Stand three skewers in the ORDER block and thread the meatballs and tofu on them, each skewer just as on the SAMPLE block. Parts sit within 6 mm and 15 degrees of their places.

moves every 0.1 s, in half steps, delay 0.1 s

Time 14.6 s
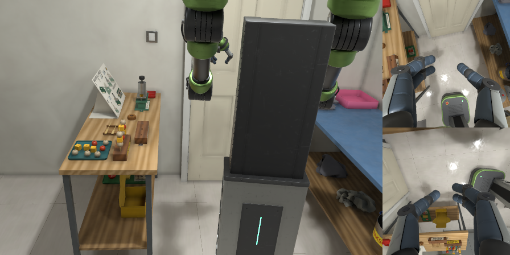C525 R647640681500600500514500401023t500479645i512520646m488520646e634609586 L534602681511582557598500481042t500530645i512471647m488471647e511609584

B531466586
B531467585
B531467584
B530468583
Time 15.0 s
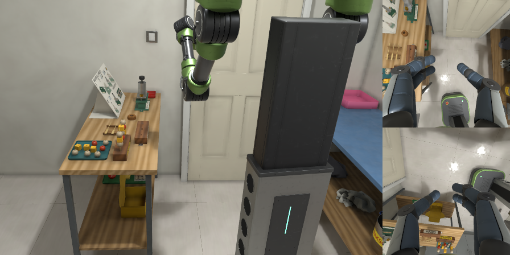C525 R613640710500600500539500408023t500479645i512520646m488520646e625609614 L504602680496582557600500507042t500530645i512471647m488471647e507609580

B529469581
B529469579
B528470577
B527470575
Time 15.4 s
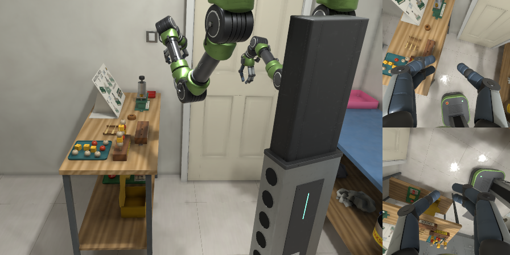C525 R575640728500600500560500420023t500479645i512520646m488520646e610609637 L477602673482582555595500531042t500530645i512471647m488471647e503609576

B526471572
B525472570
B524474567
B523475565
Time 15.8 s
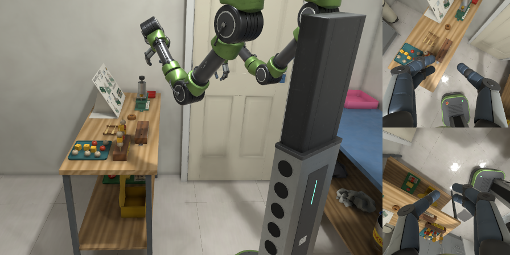C525 R539640736500600500576500435023t500479645i512520646m488520646e593609654 L454602661471582550586500551042t500530645i512471647m488471647e501609572

B522476562
B520477558
B519478555
B518479552
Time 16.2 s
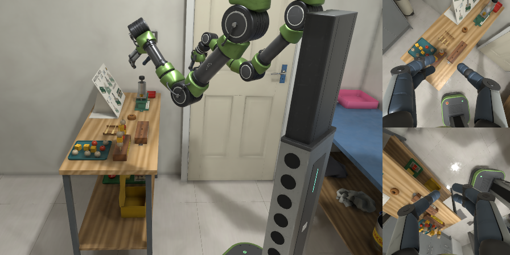C525 R507640736500600500587500450023t500479645i512520646m488520646e576609665 L438602647462582544575500566042t500530645i512471647m488471647e500609569

B517480548
B515482544
B514484540
B513485536
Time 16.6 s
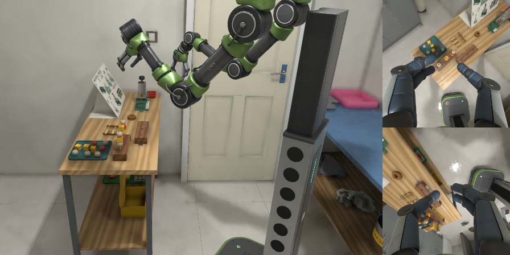C525 R483640732500600500593500463023t500479645i512520646m488520646e562609672 L427602634457582538565500576042t500530645i512471647m488471647e500609566

B511487533
B510489529
L503498496 B508490524
B507491520
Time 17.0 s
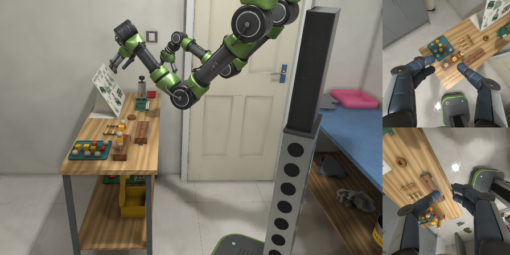C525 R467640728500600500596500472023t500479645i512520646m488520646e552609675 L421602625453582533558500582042t500530645i512471647m488471647e500609564

B505493516
B504495512
B503497507
B501499503
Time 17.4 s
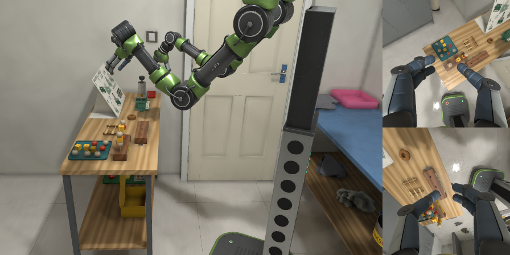C525 R460640725500600500597500476023t500479645i512520646m488520646e548609676 L419602620452582531554500584042t500530645i512471647m488471647e500609563

hold
hold
hold
hold
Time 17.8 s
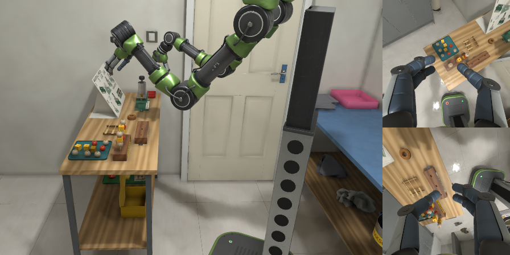C525 R460640725500600500597500476023t500479645i512520646m488520646e548609676 L418602620452582531554500584042t500530645i512471647m488471647e500609563

hold
hold
B505498506
B515495518
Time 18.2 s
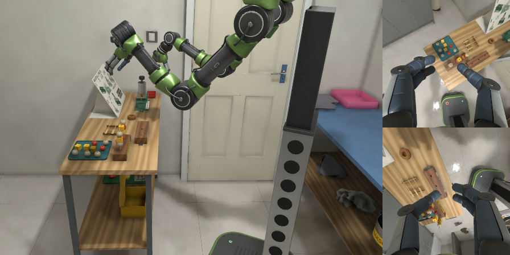C525 R460640725500600500597500476023t500479645i512520646m488520646e548609676 L418602620452582531554500584042t500530645i512471647m488471647e500609563

B527492531
B535490541
B541489547
B543488549
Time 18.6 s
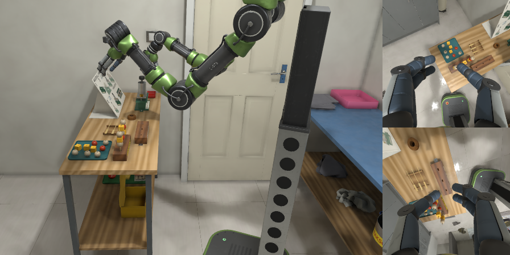C525 R442639719500600500599500484023t500479645i512520646m488520646e532608679 L409602611449582527547500588042t500530645i512471647m488471647e494609562

B542489547
B536490542
B527492533
B516495520
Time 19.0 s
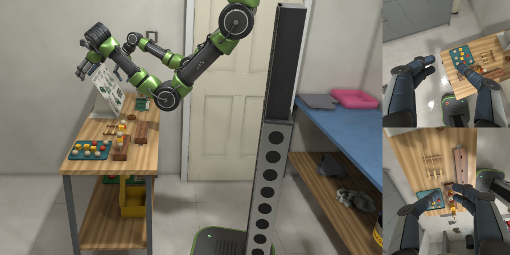C525 R405641707501600500600499500023t500479645i512520646m488520646e501609679 L389603595446582519533500594042t500530645i512471647m488471647e482610558

B505499508
hold
hold
hold
